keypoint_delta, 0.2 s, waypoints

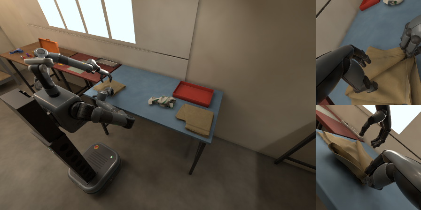R -472 918 1084, 2 91 40, 6 -40 91, 0, tips 16 38 123, 24 55 126, 6 53 126, -13 47 121. L -522 848 1211, -7 100 -2, -94 -7 -33, 56, tips 17 -10 123, 27 -83 125, 6 -82 124, -16 -83 121. Base. Camera 965, 1 70 71, 100 -1 0

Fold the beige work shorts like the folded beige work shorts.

R500500500500500500500500500t505529486i498480490m500487493r500500500 L525498513487498504498503498t500500500i500501500m500500501r499500500 B500500500
